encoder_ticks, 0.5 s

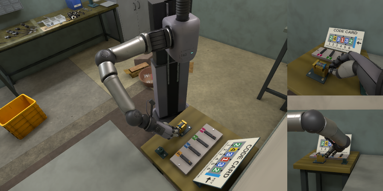R joints 118 76 35 96 -15 -41 -39, 457 -222 48, -24 66 -71, 92 38 3, 0, tips 13 33 104, 19 47 105, 6 46 105, -8 36 47. Torso joints 706. Base. Camera 847 -413 695, -70 13 -70, 29 95 -11
3387,2908,2451,3142,1873,1578,1604,0,13,33,104,19,47,105,6,46,105,-8,36,47,706,0,0,2048

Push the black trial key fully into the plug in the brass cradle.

3398,2912,2444,3169,1860,1598,1618,0,15,50,98,18,41,102,5,37,101,-8,36,47,706,0,0,2048
